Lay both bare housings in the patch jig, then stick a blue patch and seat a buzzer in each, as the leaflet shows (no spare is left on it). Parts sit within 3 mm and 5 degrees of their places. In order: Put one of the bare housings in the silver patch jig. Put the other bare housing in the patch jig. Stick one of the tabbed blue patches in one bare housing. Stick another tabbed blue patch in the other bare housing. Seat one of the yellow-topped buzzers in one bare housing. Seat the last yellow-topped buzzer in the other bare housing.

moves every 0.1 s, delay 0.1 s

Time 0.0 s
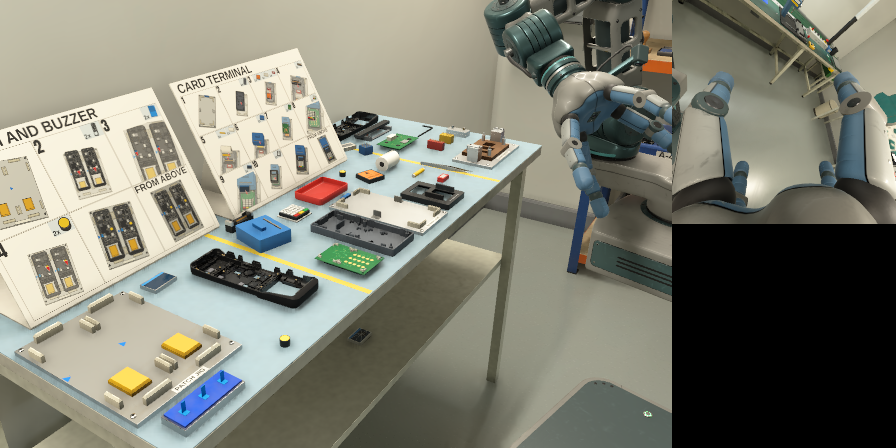C526 R597581457538550422409502458161t500407658i593500658m500593658r407500658e614527548

hold
B500500498
B501500494
B502500487
B504500479
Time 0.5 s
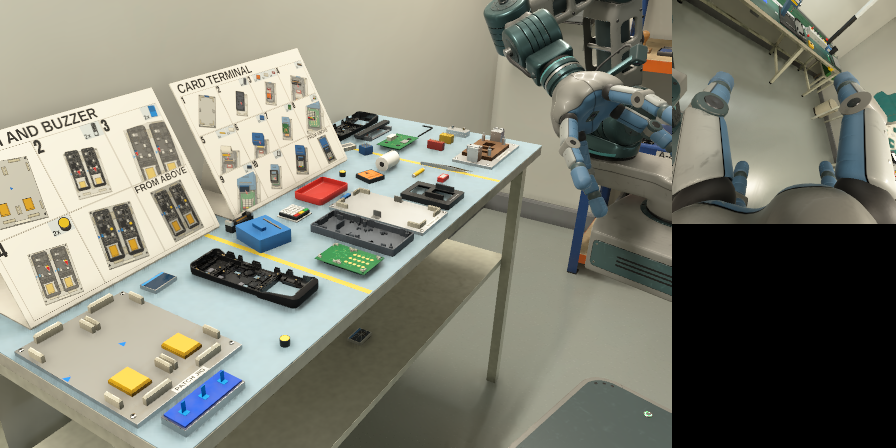C526 R595581459536550421408502460161t500407658i593500658m500593658r407500658e614527549

B505500472
B506500467
R500500501 B507500462
B508500456
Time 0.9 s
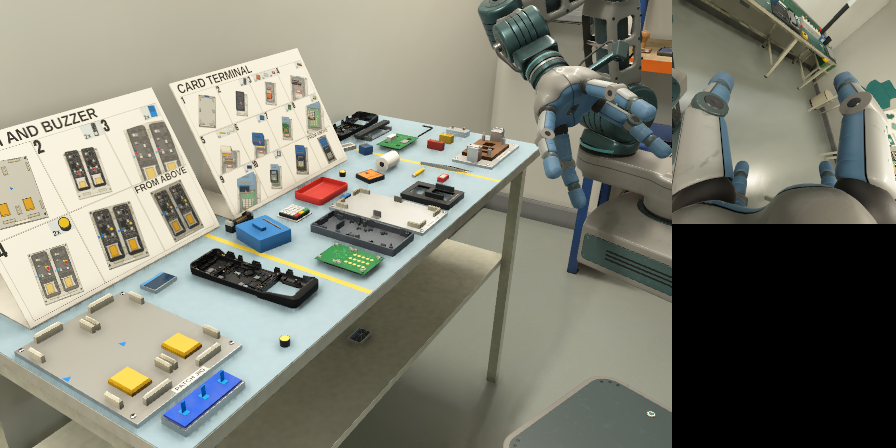C526 R588581468528550418405502468161t500407658i593500658m500593658r407500658e616527556

B509500450
B510499445
B510499440
B511499436
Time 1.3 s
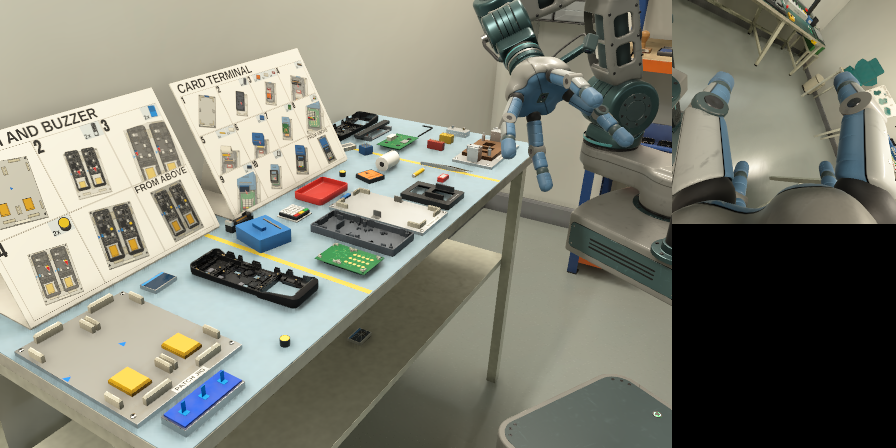C526 R578581488512550414401502487161t500407658i593500658m500593658r407500658e621527568

B512499433
B513499429
B514499425
B514499422
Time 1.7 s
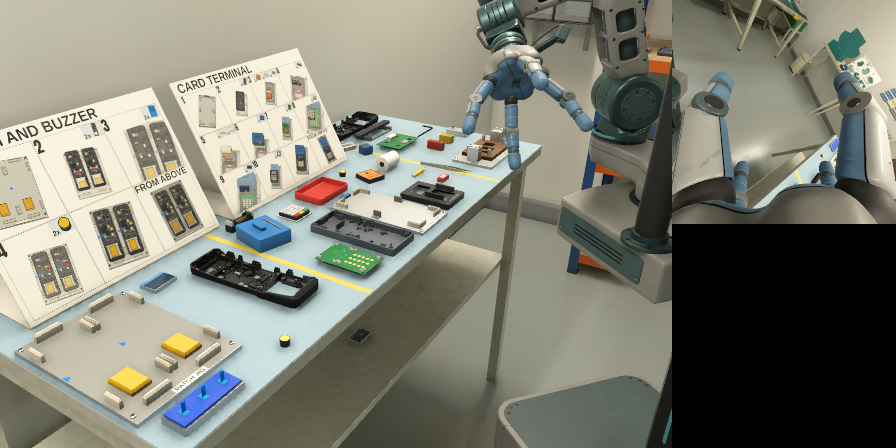C526 R571581511496550413400502506161t500407658i593500658m500593658r407500658e630527582

R500500501 B514499420
B514499419
B515499417
B515499416
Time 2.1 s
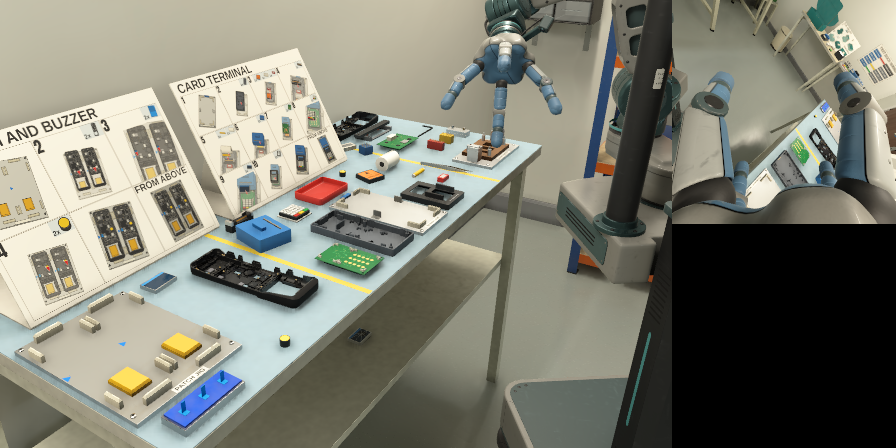C526 R569581545472550418406502534161t500407658i593500658m500593658r407500658e644527596

B515499416
B515499416
B515499417
B515498418
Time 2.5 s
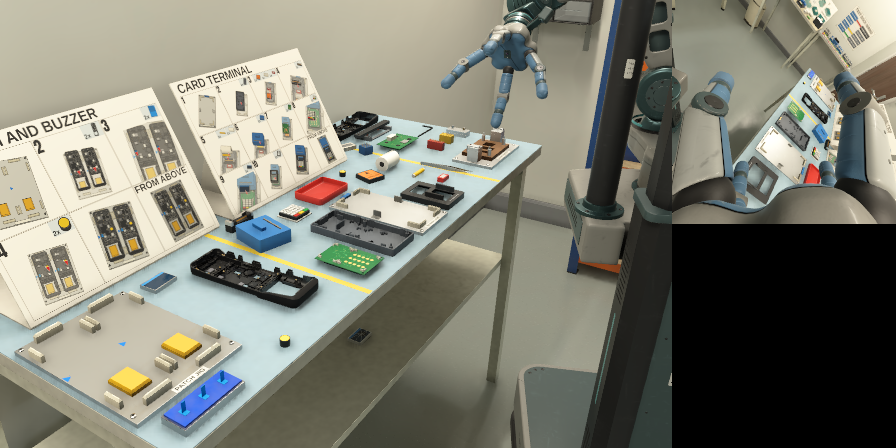C526 R576581575452550428417502556161t500407658i593500658m500593658r407500658e661527605

B514499420
B514499423
B513499426
B513499428
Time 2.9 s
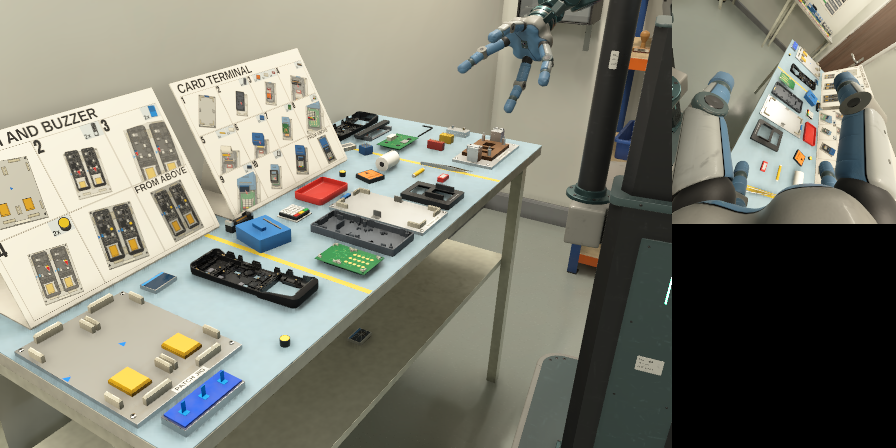C526 R589581600436550441433502574161t500407658i593500658m500593658r407500658e679527610

B512499432
B511499436
B511499441
B510499446
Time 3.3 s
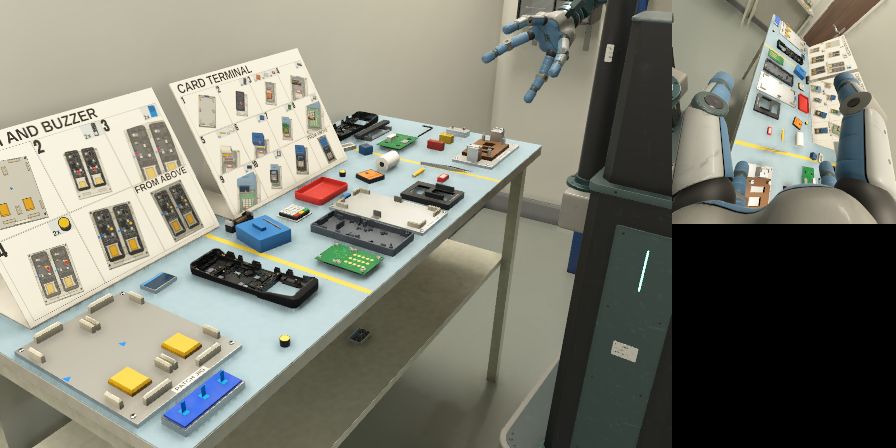C526 R604581618426550454448502586161t500407658i593500658m500593658r407500658e694527610

B509499451
R499499499 B508499456
B507499463
B505499469
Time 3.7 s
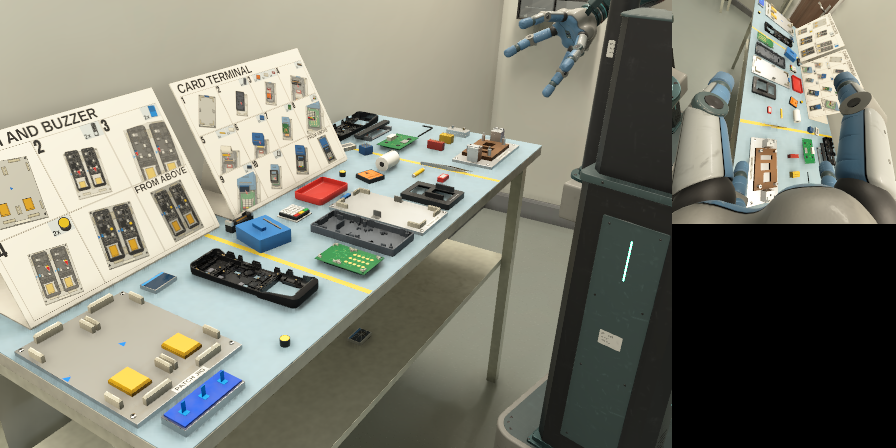C526 R615580628421550464460502592161t500407658i593500658m500593658r407500658e705527609

B504499475
B503499480
B502499487
R499500499 B501499493
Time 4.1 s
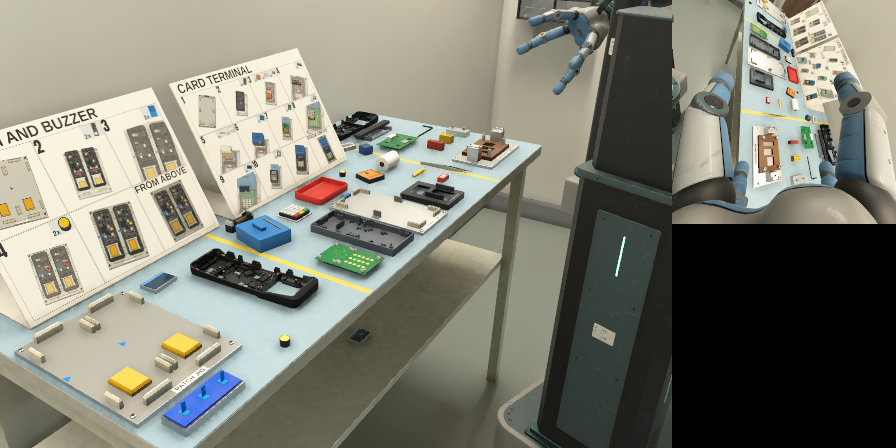C526 R620580632419550468465502593161t500407658i593500658m500593658r407500658e709527608

hold
hold
B500500500
B501500502
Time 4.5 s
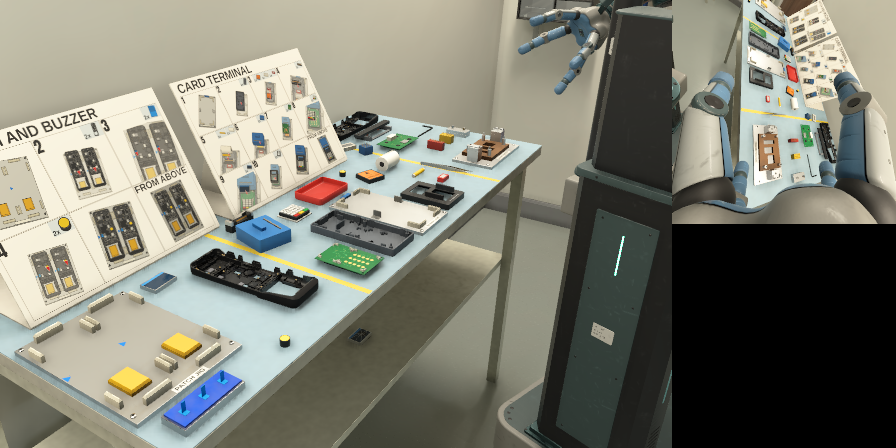C526 R620580632419550469465502594161t500407658i593500658m500593658r407500658e710527608

B505500506
B510500512
B516500520
R500500500 B521501527
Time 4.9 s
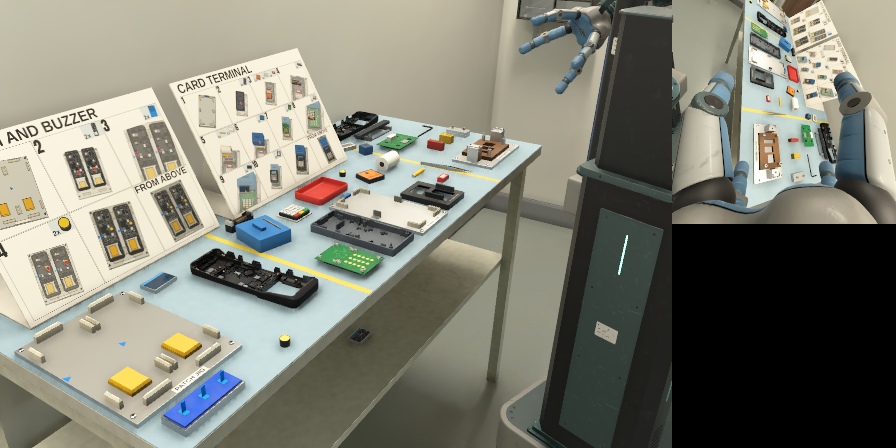C526 R622580633420550466462502592161t500407658i593500658m500593658r407500658e712527611

B525501534
B530501538
B535502543
B539502549
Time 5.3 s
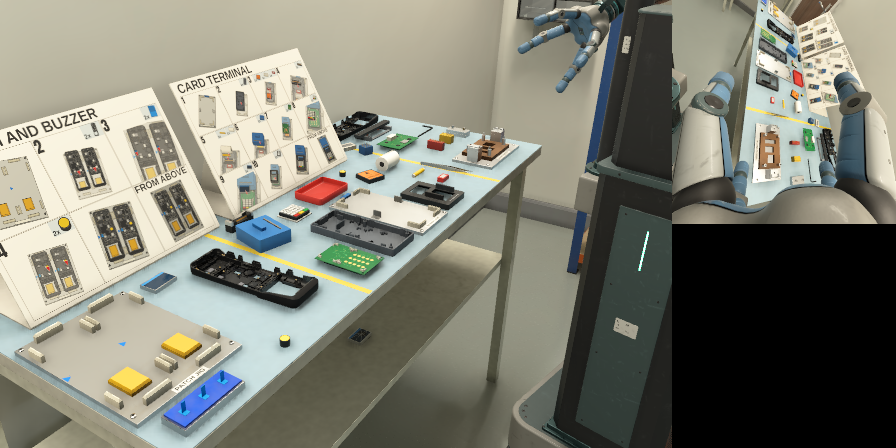C526 R623580635424550458453502588161t500407658i593500658m500593658r407500658e715527623

B543503553
B548503557
R500500500 B552504561
B555504564
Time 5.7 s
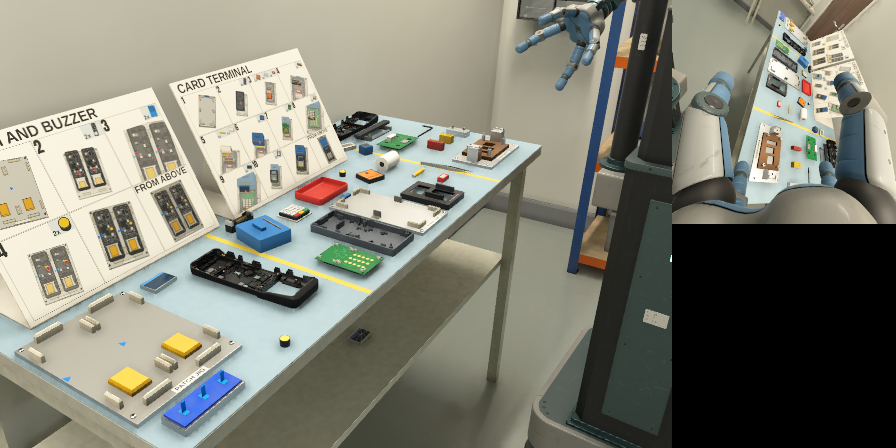C526 R625580640432550446439502579161t500407658i593500658m500593658r407500658e718527643

B558504567
B561505569
B564505573
B567505574
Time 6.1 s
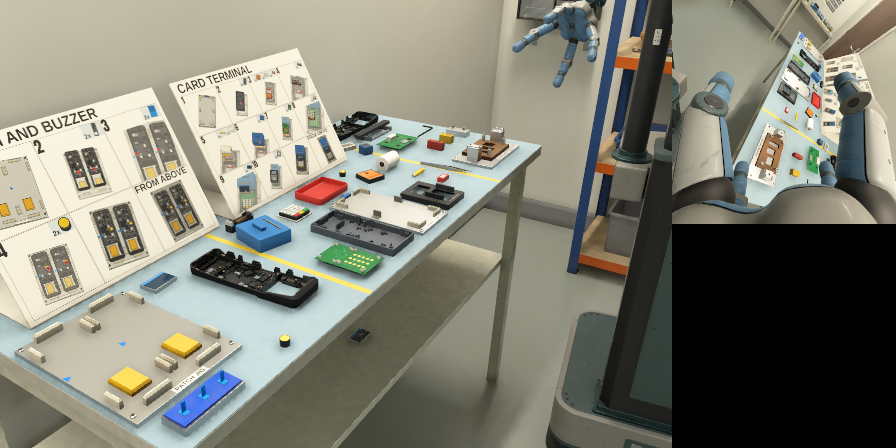C526 R627580645445550433423502564161t500407658i593500658m500593658r407500658e717527669

B569506576
B570506579
B571506579
B572506580
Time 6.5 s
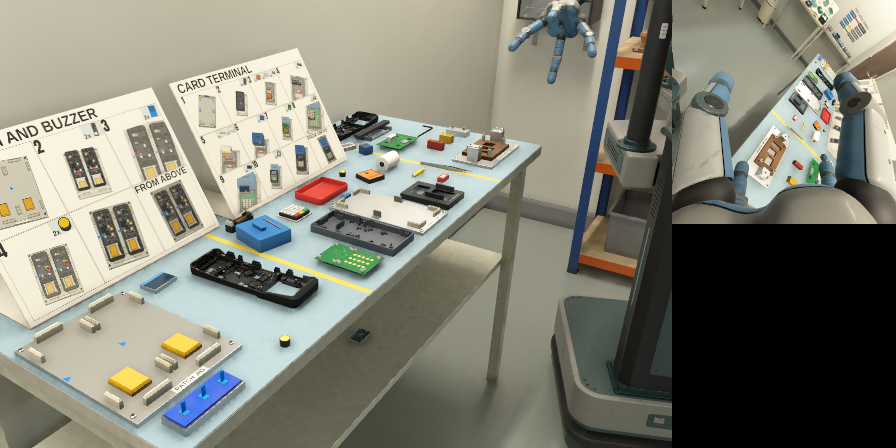C526 R628580654466550420408502540161t500407658i593500658m500593658r407500658e709527698

R500500500 B573506582
B573506582
B573507583
B573507583
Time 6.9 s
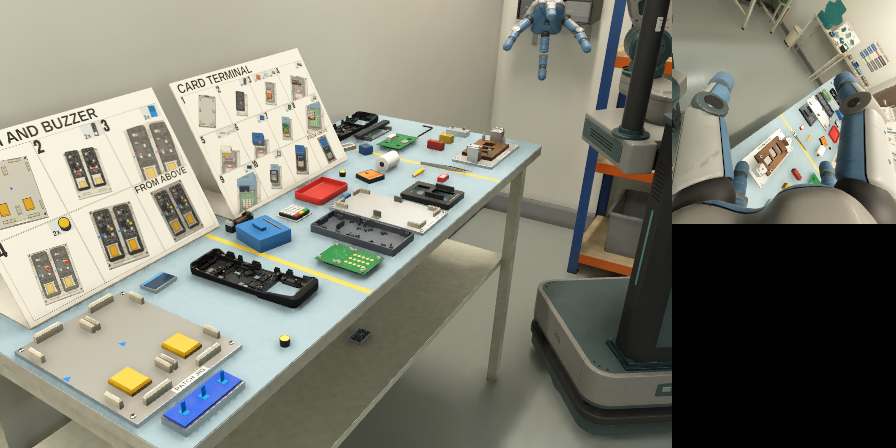C526 R626580662488550414401502515161t500407658i593500658m500593658r407500658e693527726

B572506580
B571506577
B570506578
B568506576
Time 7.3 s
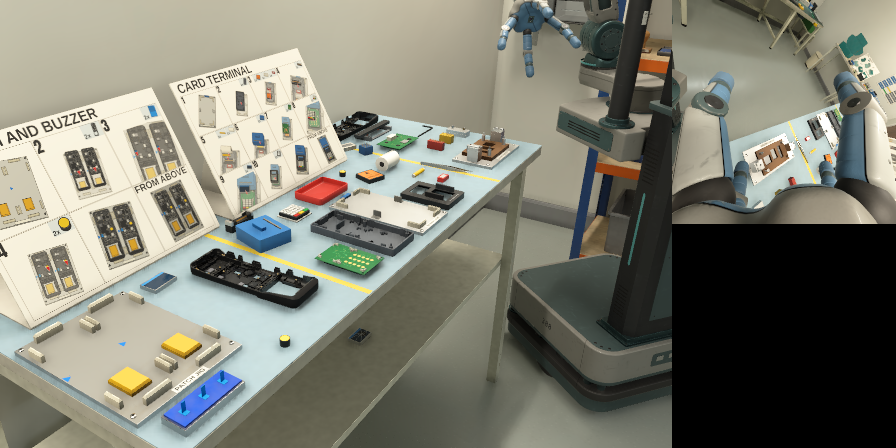C526 R623580669507550414400502493161t500407658i593500658m500593658r407500658e672527748

B565505573
B563505569
B560505566
B557504562
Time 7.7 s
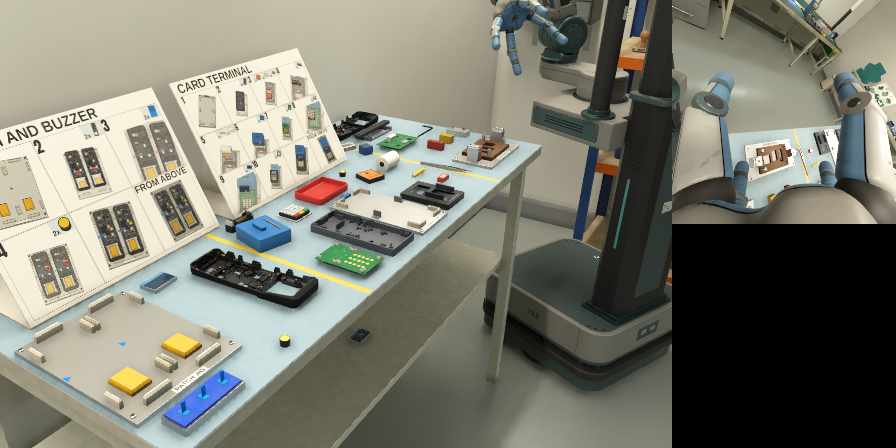C526 R619580674527550417405502470161t500407658i593500658m500593658r407500658e648527762

B554504557
B550503553
B546503549
B542502543
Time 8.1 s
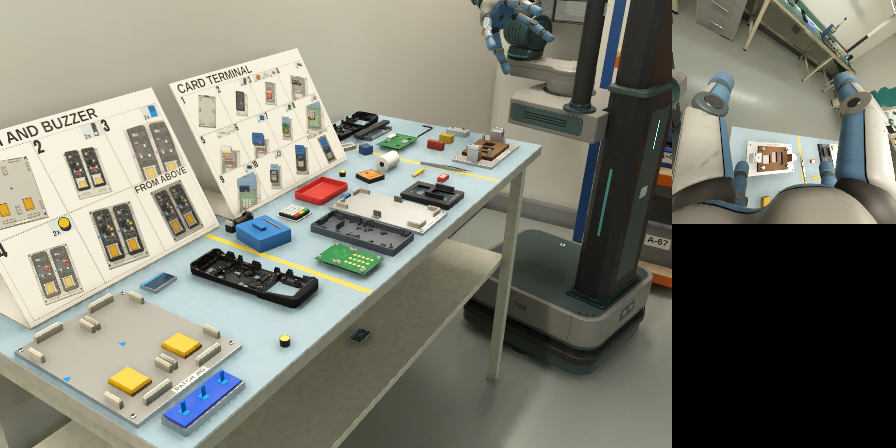C526 R614580677541550424412502453161t500407658i593500658m500593658r407500658e627527769

R500500500 B538502539
B534502533
B529501528
B524501521
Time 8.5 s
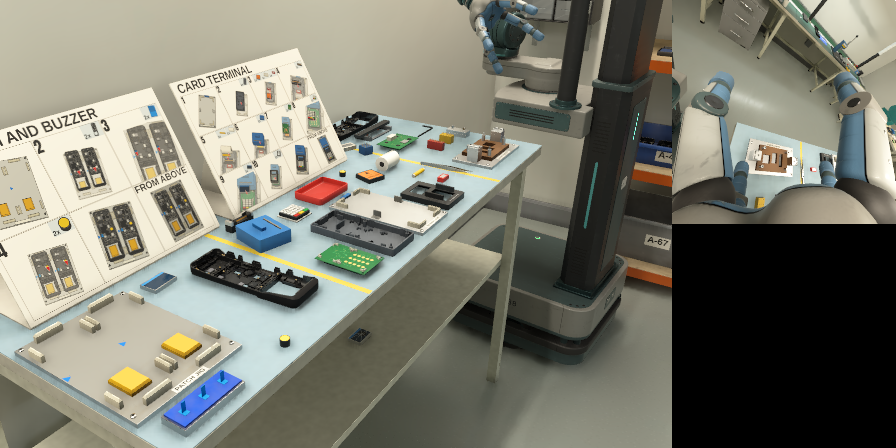C526 R611580679550550429418502443161t500407658i593500658m500593658r407500658e612527772

B519501517
R500500500 B514501513
B509500507
B504500503
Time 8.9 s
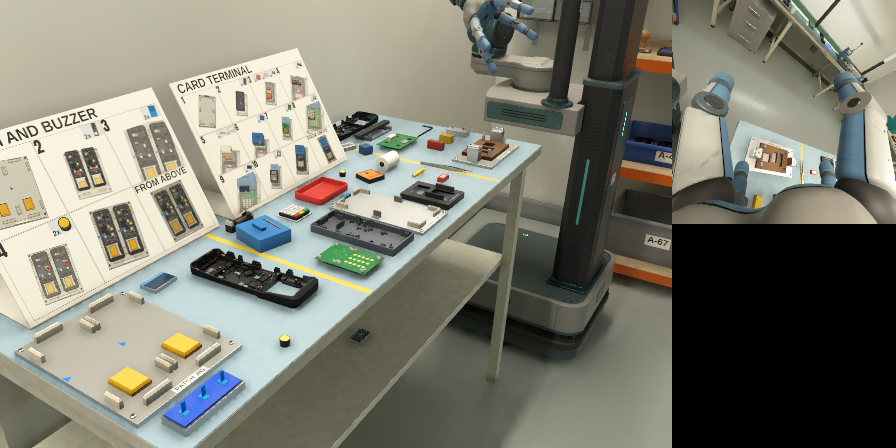C526 R608581681553550432421502439161t500407658i593500658m500593658r407500658e606527773

hold
hold
hold
hold
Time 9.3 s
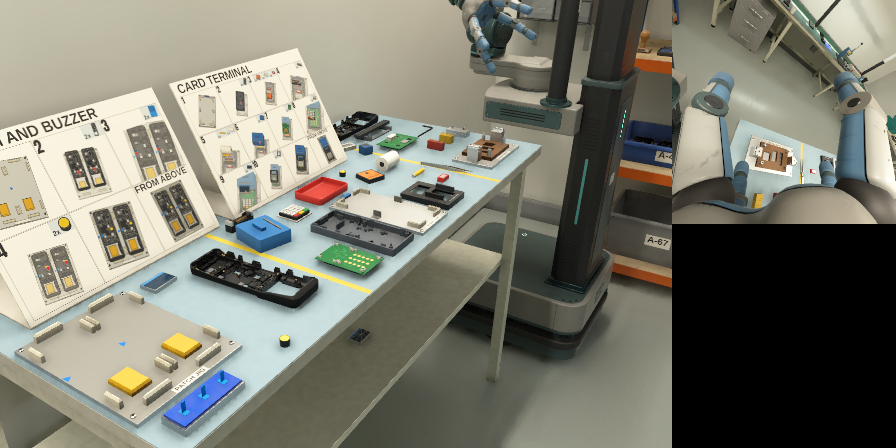C526 R608580681553550432421502439161t500407658i593500658m500593658r407500658e606527774

Ri501500500r499500500 B500500500
Ri507500497r493500497
Ri517500491r483500491
Ri519500489r481500489
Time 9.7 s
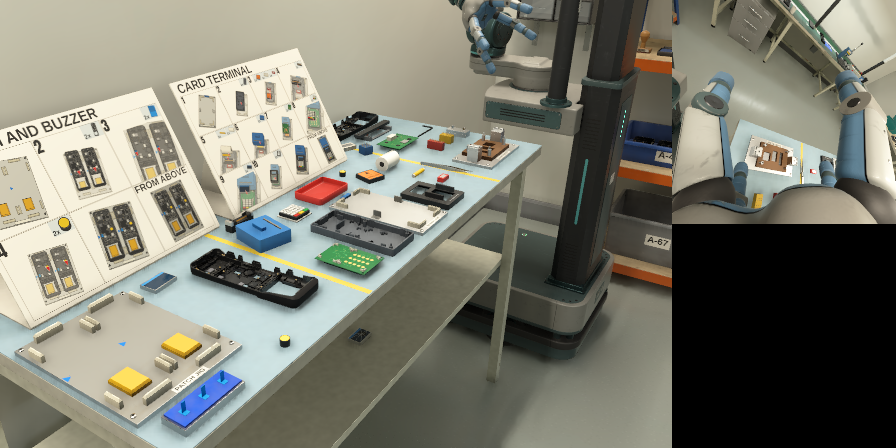C526 R608580681553550432421502439161t500407658i600500655m500593658r400500655e606527774

Ri521500486r479500486
Ri516500488r484500488
hold
Ri506500495r494500495
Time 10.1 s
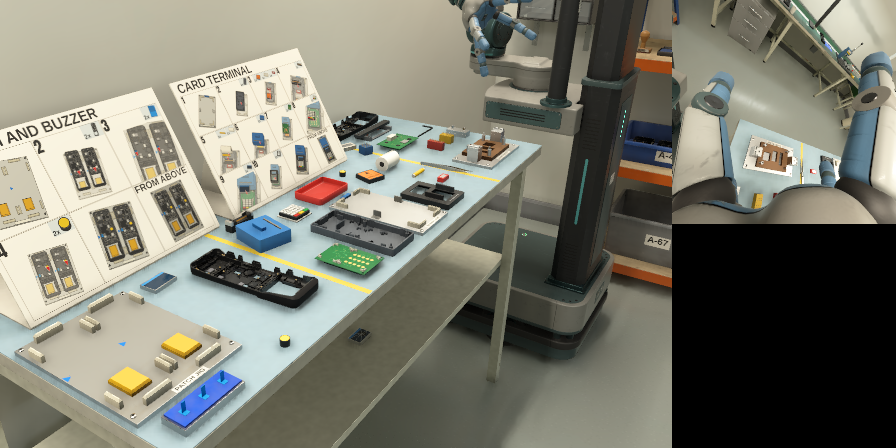C526 R608580681553550432421502439161t500407658i622500640m500593658r378500640e606527774

hold
R498501500501500500500t500508500m500492500
R492503501503501500500t500512500m500488500
R484506502506502500500t500511500m500489500
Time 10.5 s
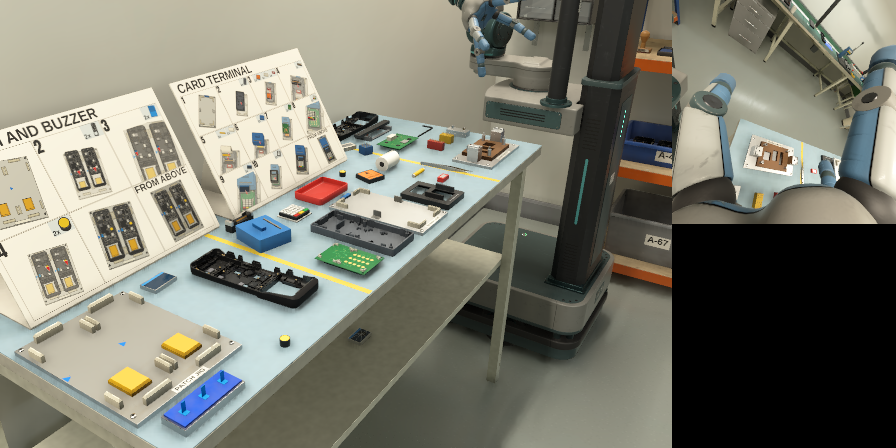C526 R606581681553552433420504440149t500417658i624500638m500584658r376500638e605527773

R475509503510504500500t500511499m500490499
R467512504514505500500t500511500m500489500
R461514504516506501500t500511500m500489500
R458516504517507501500t500512500m500489500
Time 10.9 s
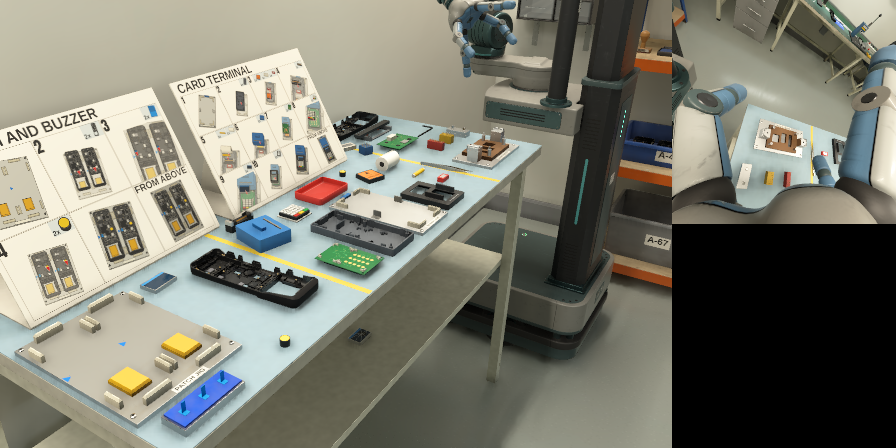C526 R592587683548564440416515448122t500430658i624500638m500572658r376500638e599529769

R457517505517507502500t500511500m500489500
R457517505517508502500t500511500m500489500
R457517505517508502500t500512500m500489500
R458516504516509503500t500505500m500489500
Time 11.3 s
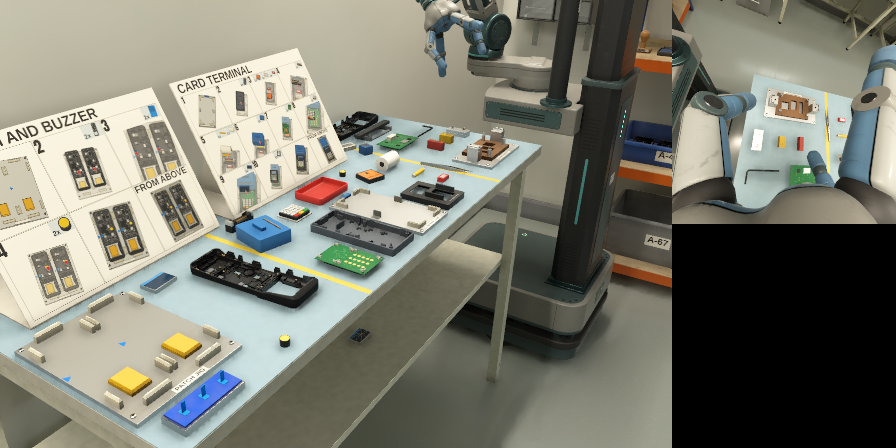C526 R574594686541578453410524462095t500445658i624500638m500559658r376500638e589533762

R457516504516509503500t500505500m500495500
R457516504516510504500m500495500
R456518504516510504500t500505499i499500501m500494499r501500501e482508476
R457517504516510505500t500501500i499500500m500499500r501500500e486506473
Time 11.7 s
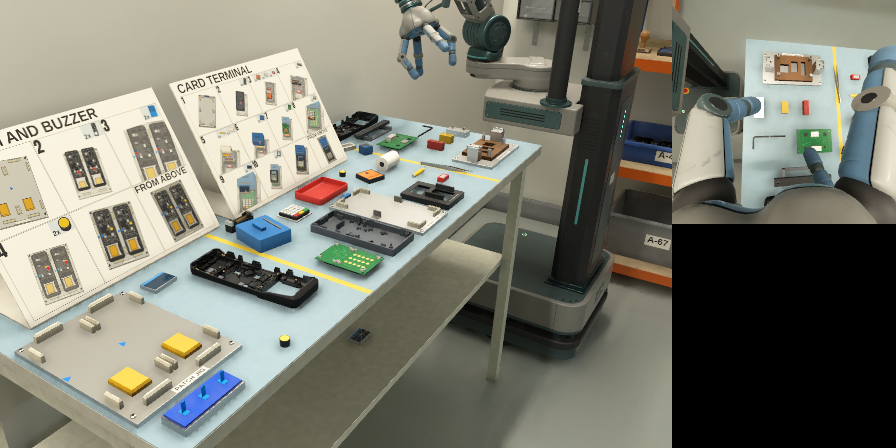C526 R555602688531589467405526481083t500449657i624500638m500552657r376500638e580537753

R458517504515510505500m500499500r501500500e487506472
R458516504515510506500i501500499r499500499e488508473
R457516504515511506500e487512475
R457516504515511507500e485515477
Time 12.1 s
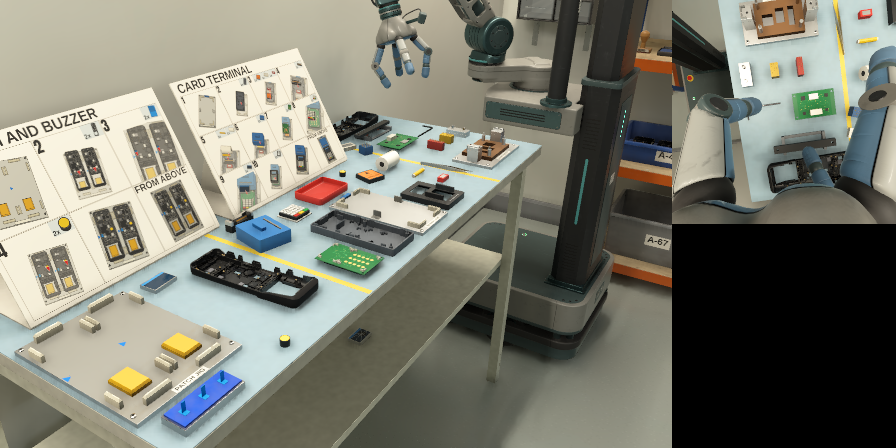C526 R538609691521596482402522501085t500448658i625500637m500552658r375500637e574541742

R456516504514511507500e484520481
R456515504514511508500
R455514503514511509500
R457516503513511509500
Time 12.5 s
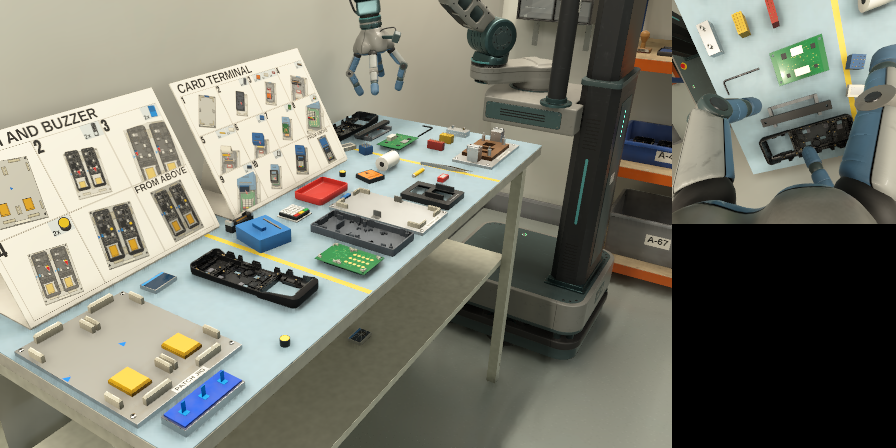C526 R522616693512599497402512517085t500448658i625500637m500552658r375500637e566551734

R461520502511510508500
R468524502509508507500
R481525500505505505500
R493523500
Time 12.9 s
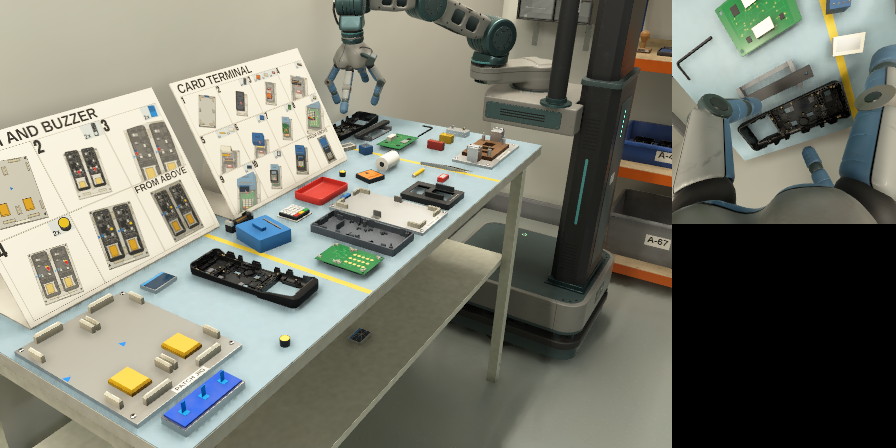C526 R509625695505599509404502529085t500448658i625500637m500552658r375500637e559567729

R498517500500500502500
R499511500
hold
hold
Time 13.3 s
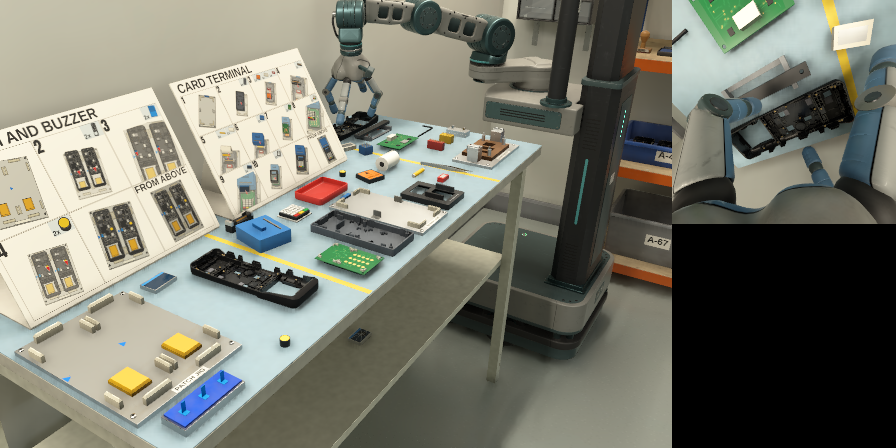C526 R509630695503600509404500529085t500448658i625500637m500552658r375500637e557573730

hold
hold
hold
R495505503
R490511506
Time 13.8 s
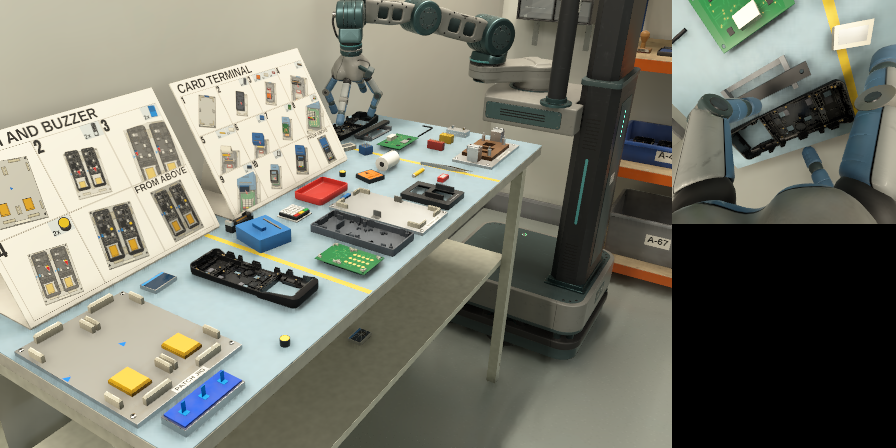C526 R508631695503600509404500529085t500448658i625500637m500552658r375500637e557574730

R490518507
R492521505
R495518503
R498514501
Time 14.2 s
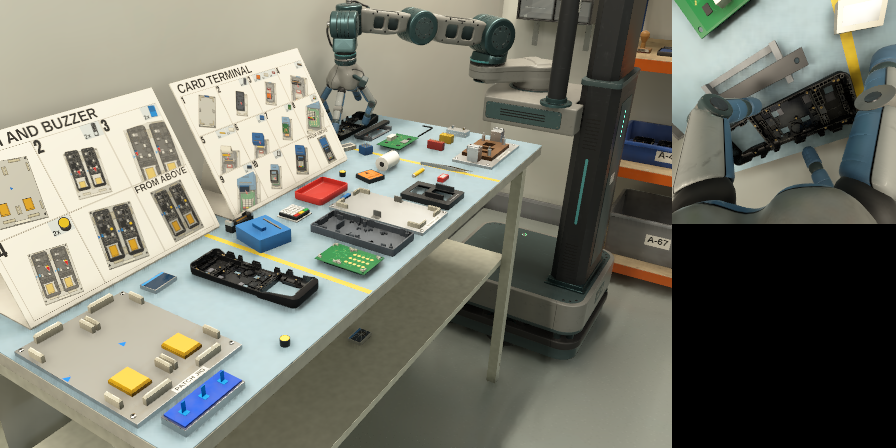C526 R504639697503600509404500529085t500448658i625500637m500552658r375500637e555582731

R500509500
R500507500
R500504500
hold
